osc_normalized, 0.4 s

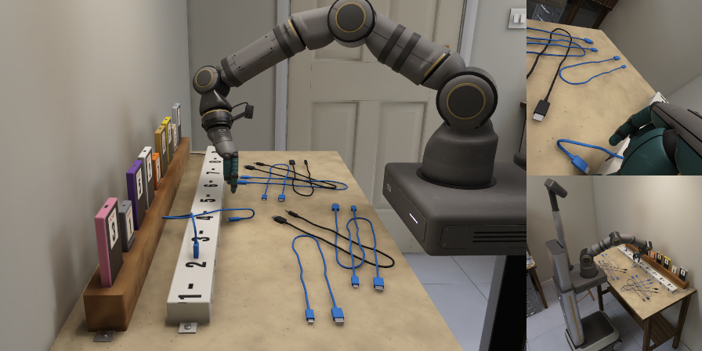R 507 -43 898, -6 -1 -100, -17 99 0, 22, tips 13 16 105, 13 66 105, 5 36 62. Base. Camera 484 907 1243, -4 -94 -33, -100 4 1

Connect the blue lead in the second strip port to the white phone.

[-0.027, 0.026, -0.015, 0.014, -0.095, 0.029, 0.76, 0.000, 0.017, -0.003, 0.000, -0.043, -0.002, 0.000, 0.000, 0.000, 0.000, 0.000, 0.000]
